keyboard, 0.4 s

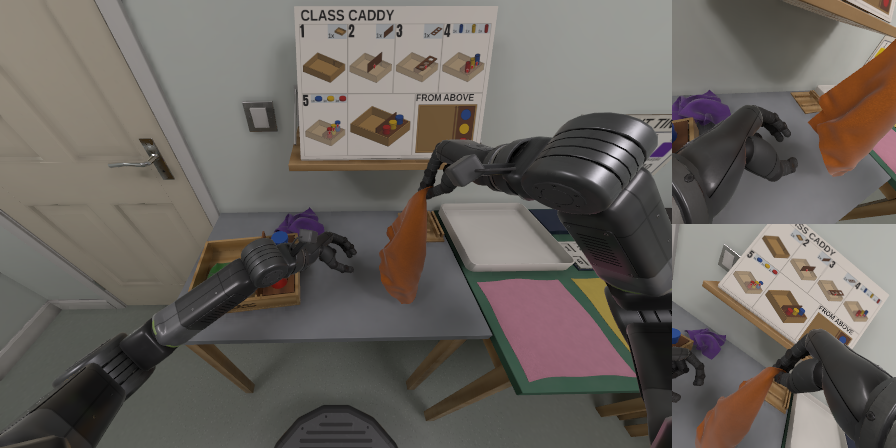R 172 255 357, -15 93 35, -16 -37 92, 0, tips 14 38 125, 25 48 125, 7 50 126, -10 43 56, -22 42 50. L 33 470 355, 76 64 -7, -9 0 -100, 34, tips 15 -22 124, 24 -71 125, 6 -72 126, -10 -40 66, -21 -39 60. Base. Head 0 42. Camera 612, 0 70 72, 100 0 0

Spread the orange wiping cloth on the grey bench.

L> x1
